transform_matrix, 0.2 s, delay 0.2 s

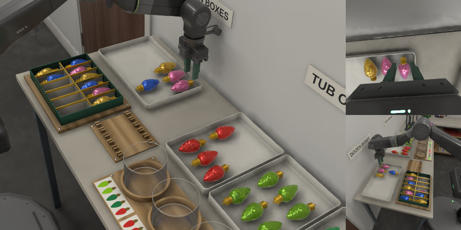R 803 -83 830, 0 0 -100, 0 -100 0, 38. Base. Camera 54 -1092 1722, 42 63 -66, 85 -53 4
matrix: 1.000 0.000 0.001 0.803 0.000 -1.000 0.002 -0.083 0.001 -0.002 -1.000 0.830; gripper: 0.038
base: 0.000 0.000 0.000

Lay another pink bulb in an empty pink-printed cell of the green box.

matrix: 1.000 0.009 0.000 0.803 0.009 -1.000 0.002 -0.082 0.000 -0.002 -1.000 0.812
